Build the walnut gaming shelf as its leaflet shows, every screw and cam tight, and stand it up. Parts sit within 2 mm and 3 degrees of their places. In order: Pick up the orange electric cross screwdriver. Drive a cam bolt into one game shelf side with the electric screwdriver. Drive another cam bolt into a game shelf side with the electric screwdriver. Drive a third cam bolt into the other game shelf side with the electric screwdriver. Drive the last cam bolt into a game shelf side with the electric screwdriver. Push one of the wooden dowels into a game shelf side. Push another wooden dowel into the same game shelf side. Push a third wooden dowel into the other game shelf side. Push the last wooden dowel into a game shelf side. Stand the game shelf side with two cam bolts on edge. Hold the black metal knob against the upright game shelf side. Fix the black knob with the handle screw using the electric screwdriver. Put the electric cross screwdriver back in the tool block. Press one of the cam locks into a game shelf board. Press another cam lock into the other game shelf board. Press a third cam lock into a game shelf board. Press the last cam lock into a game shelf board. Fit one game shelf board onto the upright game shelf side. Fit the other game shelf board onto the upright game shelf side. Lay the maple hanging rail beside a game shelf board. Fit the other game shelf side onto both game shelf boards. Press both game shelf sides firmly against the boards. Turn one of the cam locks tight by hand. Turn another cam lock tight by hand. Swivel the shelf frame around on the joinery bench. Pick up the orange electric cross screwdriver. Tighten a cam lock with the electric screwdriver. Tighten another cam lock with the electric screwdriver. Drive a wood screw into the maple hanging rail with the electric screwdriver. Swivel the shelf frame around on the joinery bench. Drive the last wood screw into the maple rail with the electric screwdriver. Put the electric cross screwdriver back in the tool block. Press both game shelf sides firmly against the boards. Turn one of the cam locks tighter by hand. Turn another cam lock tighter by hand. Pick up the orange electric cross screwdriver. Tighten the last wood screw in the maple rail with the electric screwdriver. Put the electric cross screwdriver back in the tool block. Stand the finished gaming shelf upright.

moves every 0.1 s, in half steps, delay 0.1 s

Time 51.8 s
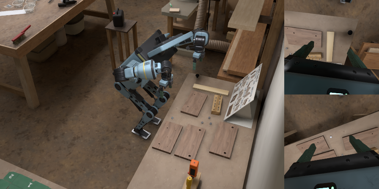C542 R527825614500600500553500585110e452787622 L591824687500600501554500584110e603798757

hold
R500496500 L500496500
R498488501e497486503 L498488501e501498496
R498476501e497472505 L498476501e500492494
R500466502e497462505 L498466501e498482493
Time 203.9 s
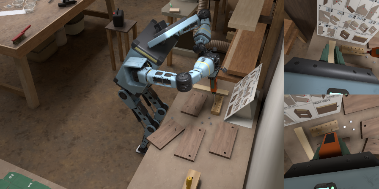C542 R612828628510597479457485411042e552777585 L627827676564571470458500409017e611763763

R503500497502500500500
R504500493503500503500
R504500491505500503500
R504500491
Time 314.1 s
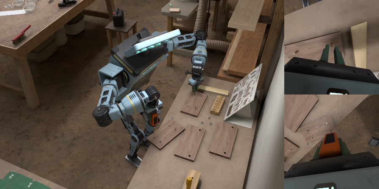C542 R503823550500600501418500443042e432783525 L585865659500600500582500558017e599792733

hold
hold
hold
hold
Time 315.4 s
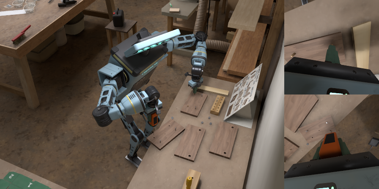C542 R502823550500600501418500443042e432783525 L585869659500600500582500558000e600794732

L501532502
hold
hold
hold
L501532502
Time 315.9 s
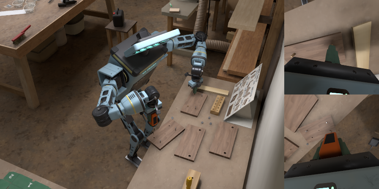C542 R502823550500600501418500443042e432783525 L585869659501600500582500558000e600794732

L501530502
L501524502
L501512502
L501492502
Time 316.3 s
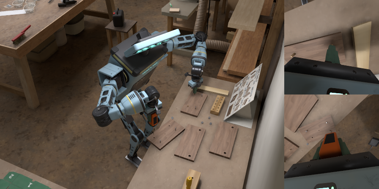C542 R502823550500600501418500443042e432783525 L585869659500600500582500558000e600794732

L499472504
L500454502e498476508
L500458500
L500478500
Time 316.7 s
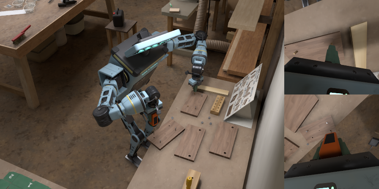C542 R503822550500600501418500443042e432783525 L585864659500600500582500558000e599791734

hold
hold
hold
B500499500
B502494500
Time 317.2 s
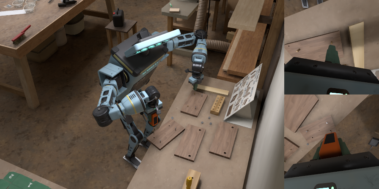C542 R503823550500600501418500443042e432783525 L585861659500600500582500558000e599790734

B505486500
B507478500
B509472500
B510470500
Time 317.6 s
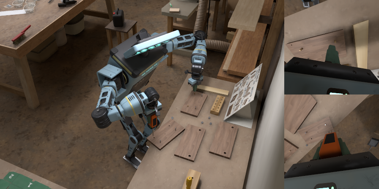C542 R501822545499600500418500443042e430783520 L583861654500600500582500558000e597790729

B509470500
B508473500
B507478500
B505485500
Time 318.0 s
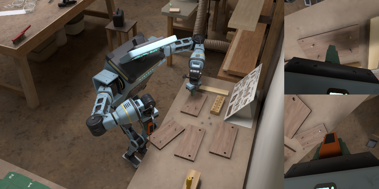C542 R495823531500600501418500443042e423783505 L577861640500600500582500558000e591790714

B502493500
hold
hold
hold
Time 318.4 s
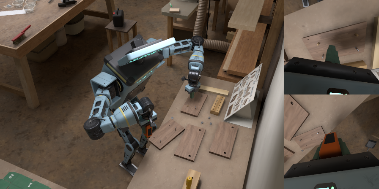C542 R494823528500600501418500443042e423783503 L576861638500600500582500558000e590790712

hold
hold
hold
hold
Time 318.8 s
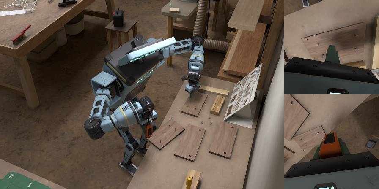C542 R494823528500600501418500443042e423783503 L576861638500600500582500558000e590790712

L520498495500500500522
L544498488
L573496481
L597496475
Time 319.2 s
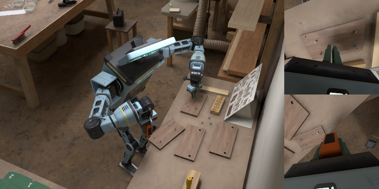C542 R494823528500600501418500443042e423783503 L582861636500600500582500558020e591790711

L608494471
L608496471e511492464
L601494474
L591494475
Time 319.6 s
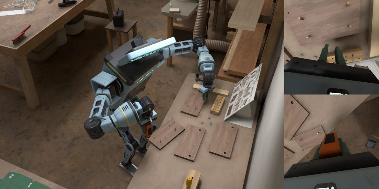C542 R494823528500600501418500443042e423783503 L603860630499600500582500558022e593789705

L566498483
L542498490499502498500
L519498497
hold
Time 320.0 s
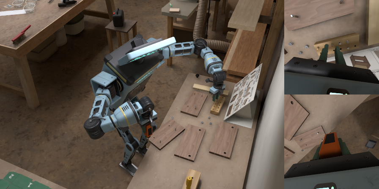C542 R494823528499600501418500443042e423783503 L618860626500600500582500557022e594789699

hold
L500514498
L502530499
L502538500
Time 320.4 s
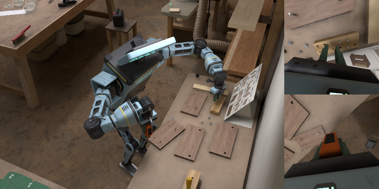C542 R494823528500600501418500443042e423783503 L619860626500600500582500557022e594790698

L500536500
L500526500
L500516500e501500496
L500508500
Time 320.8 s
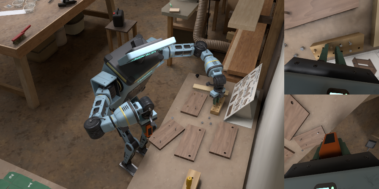C542 R494823528500600501418500443042e423783503 L619868626500600500582500557022e594793697

hold
hold
L500500500500500500478
hold
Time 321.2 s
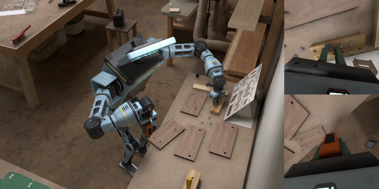C542 R494823528500600501418500443042e423783503 L619869626500600500582500557022e594793697

hold
hold
hold
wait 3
L500490502
